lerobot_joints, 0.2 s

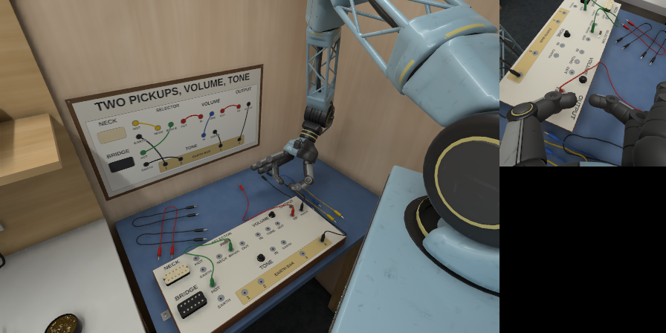R joints 41 63 -16 102 47 63 -91, 458 -322 131, 6 66 -75, 100 -3 5, 18, tips 0 -22 158, 30 125 157, 0 20 160, -30 122 160. Torso joints 773. Base. Camera 182 341 724, 44 -68 -59, -84 -55 2
{"j1.pos": 40.5, "j2.pos": 62.5, "j3.pos": -15.6, "j4.pos": 102.1, "j5.pos": 47.1, "j6.pos": 62.5, "j7.pos": -90.9, "grip.pos": 12, "thumb_x.pos": 0.0, "thumb_y.pos": -21.7, "thumb_z.pos": 157.6, "index_x.pos": 30.3, "index_y.pos": 124.6, "index_z.pos": 156.9, "middle_x.pos": 0.0, "middle_y.pos": 20.1, "middle_z.pos": 160.1, "ring_x.pos": -30.3, "ring_y.pos": 121.6, "ring_z.pos": 159.8, "t1.pos": 773.4, "forward.pos": 0.0, "left.pos": 0.0, "turn_left.pos": 0.0}

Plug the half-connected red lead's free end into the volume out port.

{"j1.pos": 35.5, "j2.pos": 62.3, "j3.pos": -17.1, "j4.pos": 99.8, "j5.pos": 43.4, "j6.pos": 61.0, "j7.pos": -91.9, "grip.pos": 12, "thumb_x.pos": 0.0, "thumb_y.pos": -21.5, "thumb_z.pos": 157.6, "index_x.pos": 30.3, "index_y.pos": 124.5, "index_z.pos": 157.0, "middle_x.pos": 0.0, "middle_y.pos": 20.9, "middle_z.pos": 159.7, "ring_x.pos": -30.3, "ring_y.pos": 125.8, "ring_z.pos": 155.7, "t1.pos": 773.3, "forward.pos": 0.0, "left.pos": 0.0, "turn_left.pos": 0.0}
